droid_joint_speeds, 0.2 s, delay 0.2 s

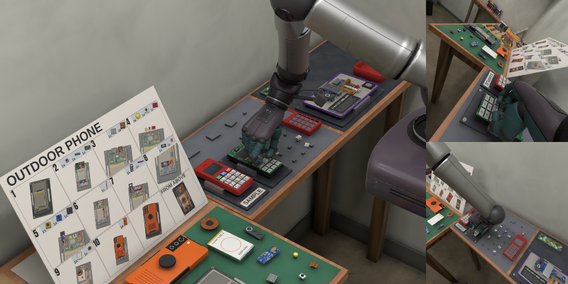R joints -21 63 -38 105 -92 -75 20, 455 64 32, 0 8 -100, 3 100 8, 8, tips 17 31 107, 18 63 108, 7 43 74, -10 40 66, -21 39 59. Torso joints 759. Base. Camera -335 1189 1071, 52 -62 -58, -78 -63 -2

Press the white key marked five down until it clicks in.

[0.00, 0.00, 0.00, 0.00, 0.00, 0.00, 0.00, 1.00, 0.000, -0.012, -0.002, 0.005, -0.005, 0.000, 0.000, 0.000, 0.000, 0.000, 0.000, 0.000, 0.000, 0.000, 0.000, 0.000, 0.000, 0.000, 0.00]
